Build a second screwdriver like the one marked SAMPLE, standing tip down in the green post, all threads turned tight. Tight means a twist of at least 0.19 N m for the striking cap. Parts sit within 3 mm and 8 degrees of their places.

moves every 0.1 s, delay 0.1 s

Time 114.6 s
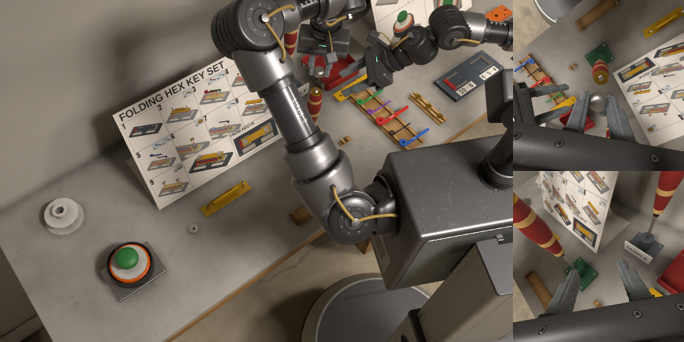C559 R559790486424565499499500600055e674747486 L540759469500600500401500516026e499676423

L500500500
hold
hold
L500501495
L499503490501499500500
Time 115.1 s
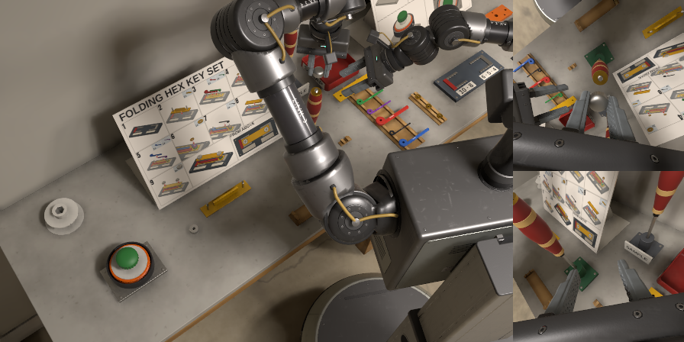C559 R559790486424565499499500600055e674747486 L540759469500600500401500516026e499676423

L499508487
L498512489
L499514493
L500512497
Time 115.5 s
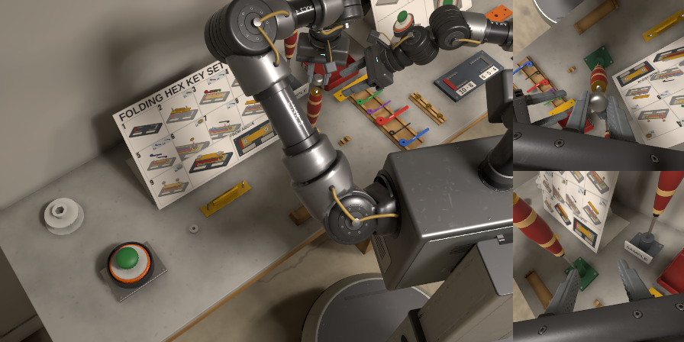C559 R559790486424565499499500600055e674747486 L539762465500600501401500515026e496678422

L501509499
L501507500
L500505500
L500505499
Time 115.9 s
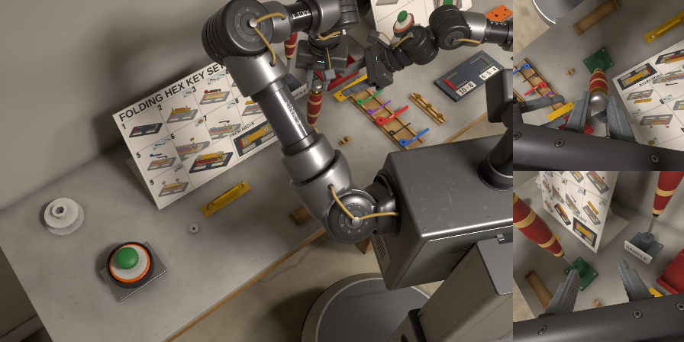C559 R559790486424565499499500600055e674747486 L539766464500600500401500515026e494680423

L500504499
L500503500
hold
L500501500
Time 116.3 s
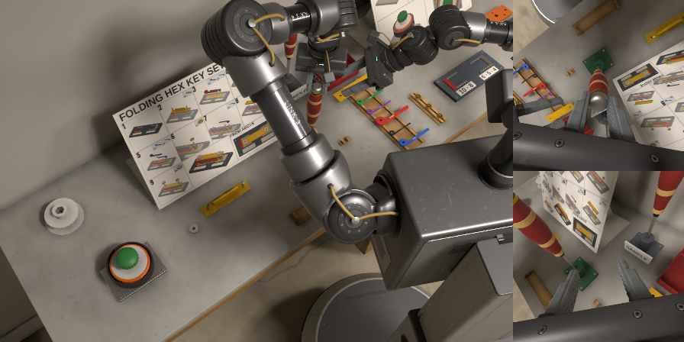C559 R559790486424565499499500600055e674747486 L539768464500600500401500515026e494681424

hold
hold
L499501500500522500500e503496498
L499501500500545500500
L500501500500558500500
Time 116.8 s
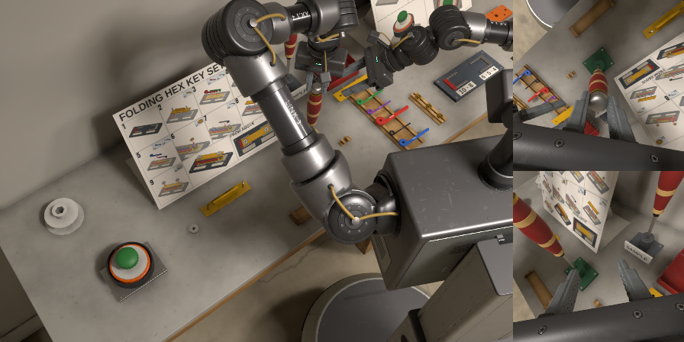C559 R559790486424565499499500600055e674747486 L539768464500600500406500533026e494680424

L500501500500559501500e504496499
L500501501500559501500
L500501501500559500500e505495499
L499501501500559500500
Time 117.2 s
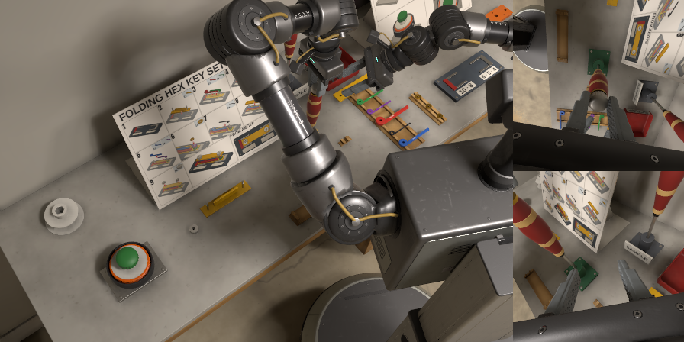C559 R559790486424565499499500600055e674747486 L539768464500600500458500591026e496679423

L499501500500559500500
L500501500500559501500e505495498
L500501501500559501500
L500501501500558500500
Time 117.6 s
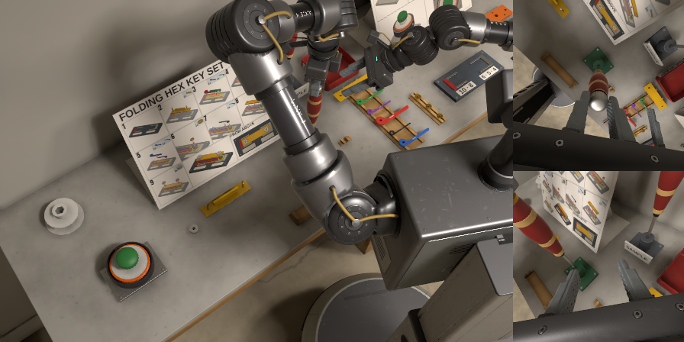C559 R559790486424565499499500600055e674747486 L539768464500600500538500593026e497677422

L500501501500558500500e504495498
L500501500500558500500
L501501500500558500500e498502502
L501501500500559500500
